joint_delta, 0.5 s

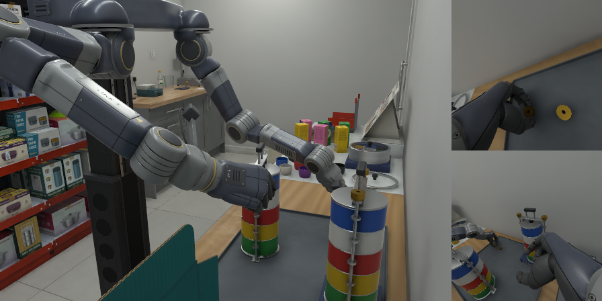R joints 79 95 -125 94 0 35 125, 447 -259 288, -8 71 -70, 98 20 9, 24, tips 15 19 125, 15 74 125, 6 43 74, -10 40 66, -21 39 59. L joints 14 34 -45 49 -3 -53 54, 603 182 21, -6 -3 -100, -92 -39 7, 21, tips 15 -28 125, 24 -64 125, 6 -64 126, -10 -40 66, -21 -39 59. Torso joints 781. Base. Camera 660 -882 575, -38 88 -29, 92 39 -2

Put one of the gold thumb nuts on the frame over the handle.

R500500500500500500500499t500500500i500499500m500500500r500500500l500500499 L500500500500500500500482t501481494i499508498m499510495r500500496l501500497 B500500500
